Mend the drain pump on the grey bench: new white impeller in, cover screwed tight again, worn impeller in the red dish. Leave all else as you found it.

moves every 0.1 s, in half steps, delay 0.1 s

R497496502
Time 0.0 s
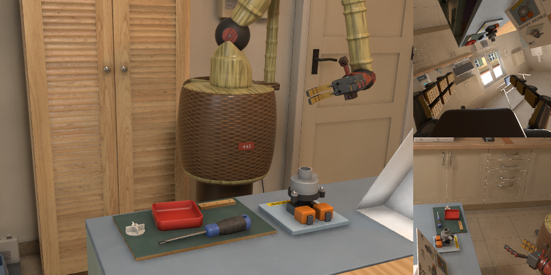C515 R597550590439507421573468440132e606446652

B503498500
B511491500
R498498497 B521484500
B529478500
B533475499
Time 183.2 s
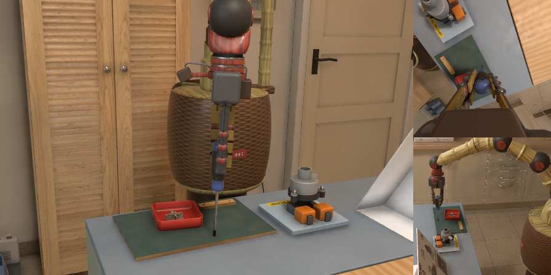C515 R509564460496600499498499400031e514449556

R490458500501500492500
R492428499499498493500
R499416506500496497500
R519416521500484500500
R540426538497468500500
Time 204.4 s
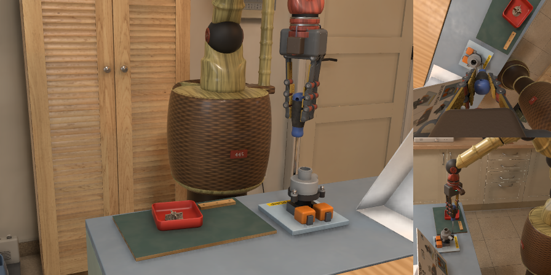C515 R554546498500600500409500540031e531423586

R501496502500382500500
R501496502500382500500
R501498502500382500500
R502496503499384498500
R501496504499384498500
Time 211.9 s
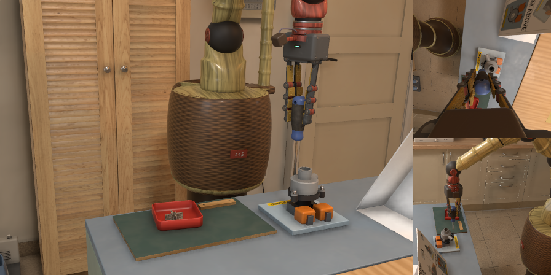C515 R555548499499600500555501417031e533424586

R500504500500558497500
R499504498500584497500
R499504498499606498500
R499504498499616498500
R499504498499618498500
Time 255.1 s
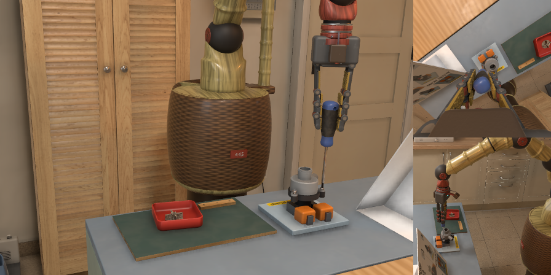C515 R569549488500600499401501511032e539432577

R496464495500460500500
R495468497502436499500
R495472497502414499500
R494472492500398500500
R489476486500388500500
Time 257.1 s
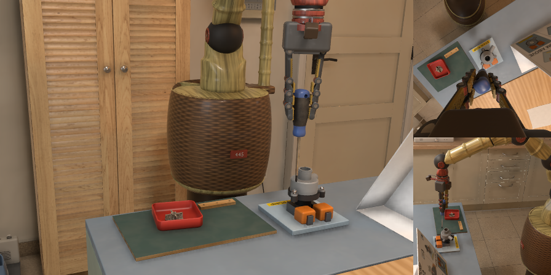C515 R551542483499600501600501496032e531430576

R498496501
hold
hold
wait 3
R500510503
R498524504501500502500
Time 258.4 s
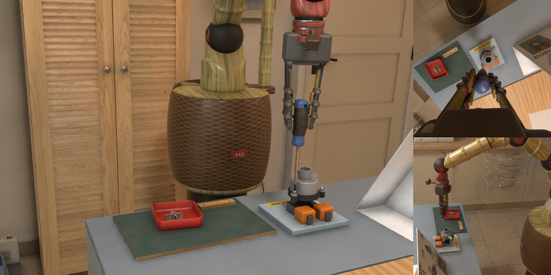C515 R552548483499600501600501496032e532432574

R498504501500516500500
R498506501500542500500
R500506500500568500500
R500504500500582500500
R501504502500584500500
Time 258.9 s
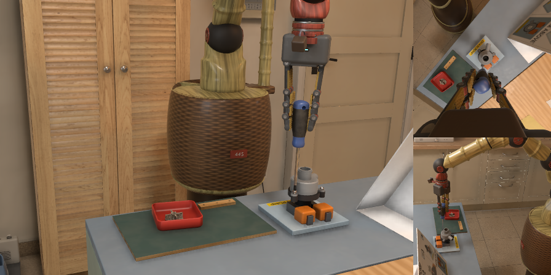C515 R552548482499600503588502452032e532433573

R501504502498584501500
R500504500500584500500
R498504501499584498500
R498504501499584498500
R498504501500584500500
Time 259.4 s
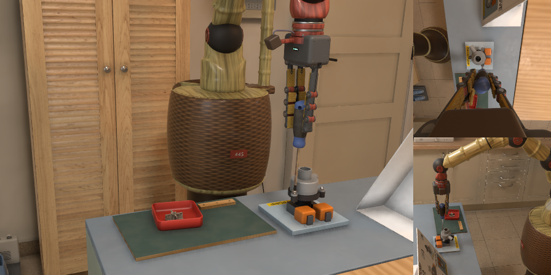C515 R552548482501600502528502404032e532433573

R497504500500584500500
R497504500500588500500
R497504500497594500500
R496504501497600500500
R496504501498606501500
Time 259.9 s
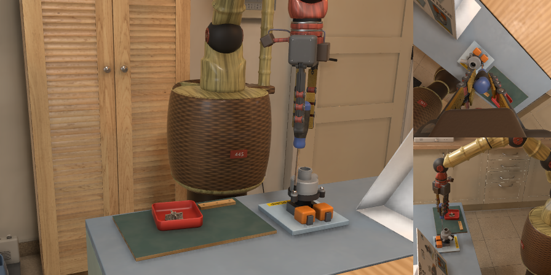C515 R552548481502600500446502416032e531433574

R496504501500608500500
R496504501500610500500
R495504504498610501500
R495504504498608501500
R495504504500608500500
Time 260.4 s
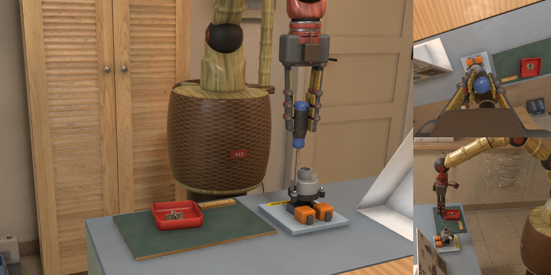C515 R551548481501600498400501502032e531432574

R495504504500610500500
R497504505500610500500
R497504505500610500500
R498504507500610500500
R499502506498610501500
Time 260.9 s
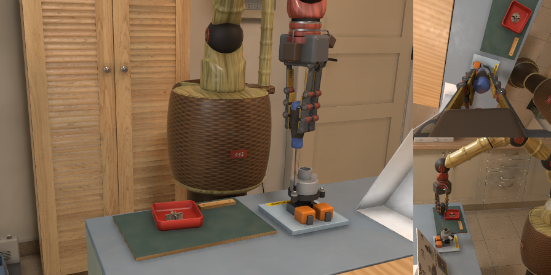C515 R550548482499600499450501587032e531432575

R499504506498608501500
R498504504499608498500
R498504504499610498500
R501504504497610500500
R501504504498610501500
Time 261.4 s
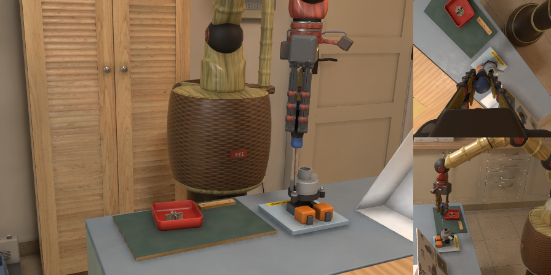C515 R551548482498600500548501588032e532432574

R501504504498604501500
R500504503498578501500
R498504501497548500500
R498504501497522500500
R497504502498508501500
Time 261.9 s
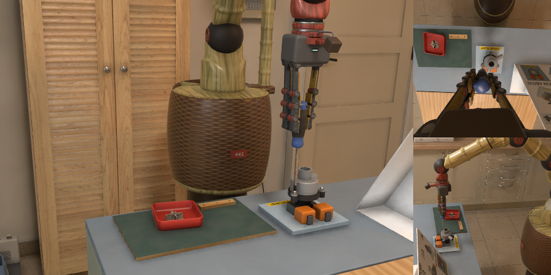C515 R551548483498600501589501545032e532433574

hold
R497504502500500500500
hold
hold
hold
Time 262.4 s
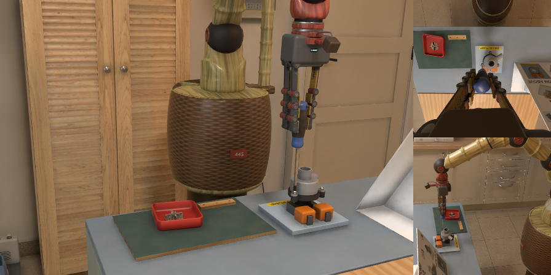C515 R551548483498600501590501544032e532433574

R498496504
R497488502498496501500
R497484502499476498500
R496484501499452498500
R496490501500422500500
R496494501500396500500
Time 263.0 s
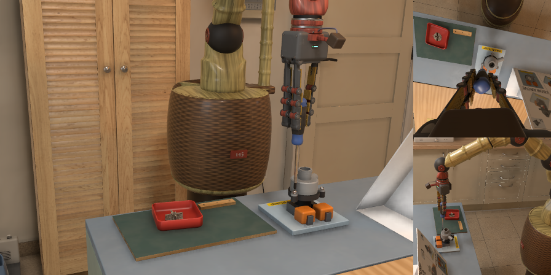C515 R551546483498600500569501572032e532431575

R497496500500386500500
R497496500499384498500
R499496498499382498500
R499496498500382500500
R499496498500384500500
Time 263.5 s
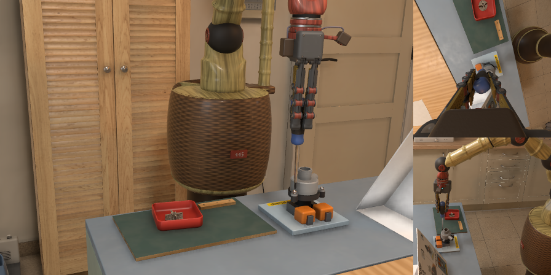C515 R551546482499600499467501594032e531431576

R499496498500384500500
R500496500499382498500
R501496502499382498500
R501496502500384500500
R503496500500384500500
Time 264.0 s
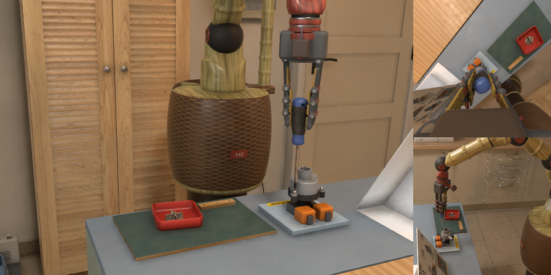C515 R551546481501600498401501513032e531431575

R503496500500382500500
R501496502500382500500
R501496504499382498500
R501496504499384498500
R501496504500384500500
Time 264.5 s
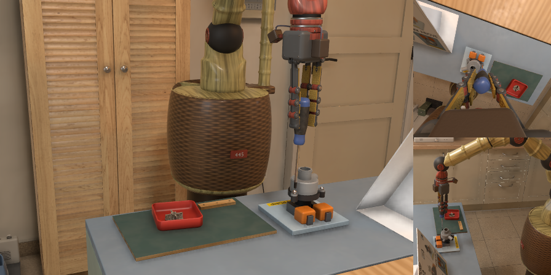C515 R552546481502600500444501417032e531432575

R501498504500382500500
R499500506500382500500
R499500506499388498500
R499500506499408498500
R497502505500432500500
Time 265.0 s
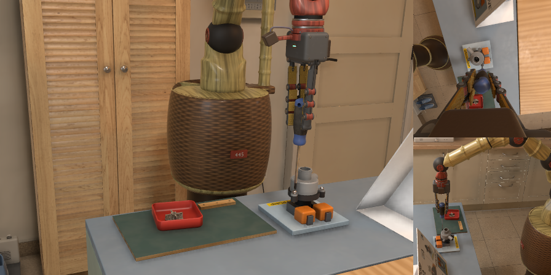C515 R552547482501600502542501409032e532432574

R498504504500462500500
R498504501500490500500
R498504501500512500500
R498504501500528500500
R498504501500544500500
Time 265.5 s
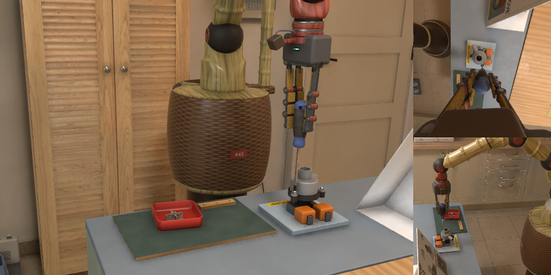C515 R552548482500600502551501414032e532433574

R498504501500558500500
R497504500500582500500
R497504500500606500500
R497504500498616501500
R497504500498618501500
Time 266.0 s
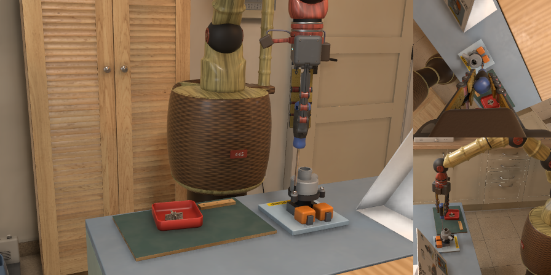C515 R552548482502600501480502402032e531433573

R497504500500618500500
R494504499500618500500
R496504501500618500500
R494504502498618501500
R495504504498618501500
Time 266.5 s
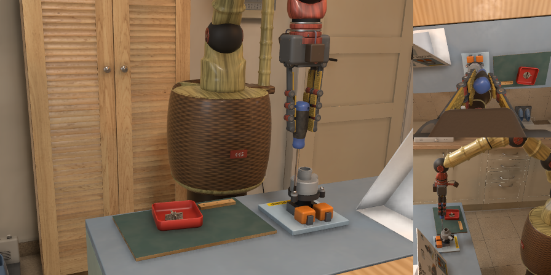C515 R551548481501600500401501484032e531433574

R495504504498618501500
R495504504500616500500
R497504505500616500500
R497504505498618501500
R498504507498618501500
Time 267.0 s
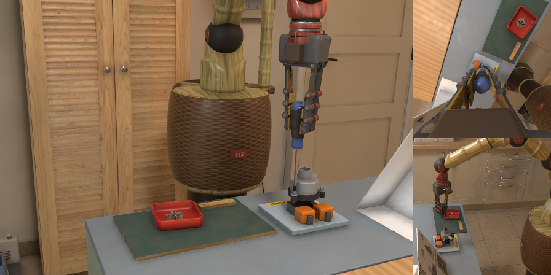C515 R551548481499600499432500573032e531433574

R498504507499618498500
R498504507499618498500
R499504506500618500500
R501504504500618500500
R501504504498618501500
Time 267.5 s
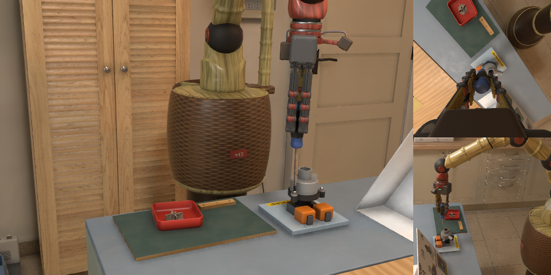C515 R551548482498600501544500590032e532433574

R501504504498612501500
R501504504498584501500
R500504503497552500500
R498504501497526500500
hold
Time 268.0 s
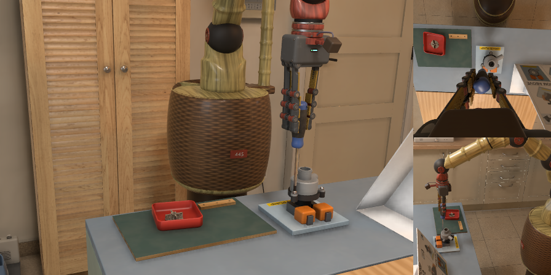C515 R551548483498600501590501544032e532433574

hold
R498496501
R498488501500498500500
R498484501500478500500
R497484502500452500500
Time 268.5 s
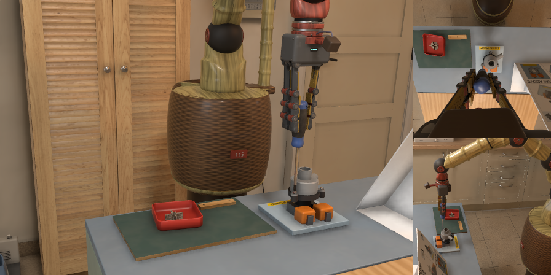C515 R551547482498600501587501550032e532432575

R495490504500420500500
R496494501499396498500
R496496498499386498500
R496496498500384500500
R498496497500382500500
